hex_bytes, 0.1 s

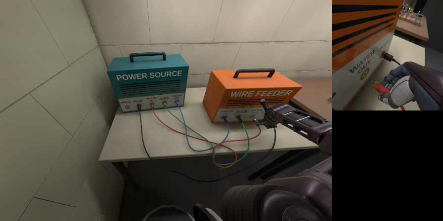R 537 499 425, -20 91 36, 98 17 11, 10, tips 13 26 104, 20 50 105, 5 49 104, -9 35 47, -18 35 43. Base. Head -24 43. Camera 1366, 0 68 73, 100 0 0

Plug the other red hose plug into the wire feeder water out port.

803821806800800800FFF800800800800800800800800800800800800800800800800800800800800
